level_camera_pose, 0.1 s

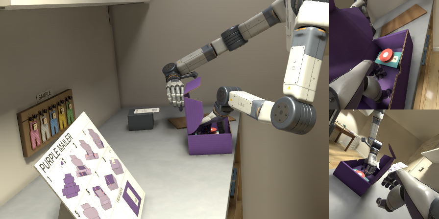R 37 417 1766, 3 87 -50, 6 -50 -86, 38, tips 15 20 124, 21 73 125, 4 74 125, -12 74 122, -27 76 110. L 149 518 1558, 0 100 1, 63 0 -78, 39, tips 14 -20 124, 21 -74 125, 4 -73 125, -12 -74 121, -27 -76 109. Base. Camera 1335, -2 23 97, 100 8 0
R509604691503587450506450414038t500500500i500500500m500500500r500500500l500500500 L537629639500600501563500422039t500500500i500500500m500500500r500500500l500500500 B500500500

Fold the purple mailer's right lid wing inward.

R514604693501587450502450413038 L537632639500600500563500422024t503492500i500499501
